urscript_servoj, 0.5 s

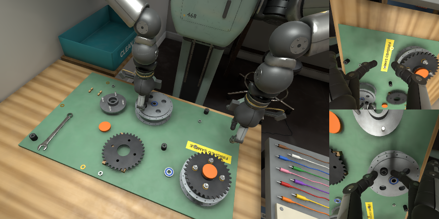R joints 116 26 -125 124 -59 9 -3, 414 -122 82, -3 0 -100, -99 -10 3, 29, tips 0 -24 145, 23 98 133, 0 22 146, -23 100 131. L joints 124 40 -125 119 -67 17 -10, 464 209 144, -1 0 -100, 100 9 -1, 32, tips 0 26 145, 23 -103 129, 0 -24 146, -23 -100 132. Torso joints 693. Base. Camera 869 65 626, -64 -15 -76, -34 94 10
servoj([2.0231, 0.4551, -2.1756, 2.1572, -1.0267, 0.1630, -0.0546]) # right
rq_move(197) # right
set_thumb([0.000, -0.024, 0.145]) # right
set_index([0.023, 0.098, 0.133]) # right
set_middle([0.000, 0.022, 0.146]) # right
set_ring([-0.023, 0.100, 0.131]) # right
servoj([2.1587, 0.6923, -2.1836, 2.0844, -1.1698, 0.2880, -0.1734]) # left
rq_move(190) # left
set_thumb([0.000, 0.026, 0.145]) # left
set_index([0.023, -0.103, 0.129]) # left
set_middle([0.000, -0.024, 0.146]) # left
set_ring([-0.023, -0.100, 0.132]) # left
set_torso([0.693])
set_base([0.000, 0.000, 0.0000])

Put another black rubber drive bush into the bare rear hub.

servoj([2.0590, 0.5515, -2.2084, 2.0794, -1.0643, 0.2174, -0.2667]) # right
rq_move(190) # right
set_thumb([0.000, -0.026, 0.145]) # right
set_index([0.023, 0.102, 0.130]) # right
set_middle([0.000, 0.023, 0.146]) # right
set_ring([-0.023, 0.103, 0.129]) # right
servoj([2.1613, 0.6906, -2.1820, 2.0826, -1.1718, 0.2924, -0.1734]) # left
rq_move(191) # left
set_thumb([0.000, 0.027, 0.144]) # left
set_ring([-0.023, -0.104, 0.128]) # left
set_torso([0.691])
set_base([0.000, 0.000, 0.0003])
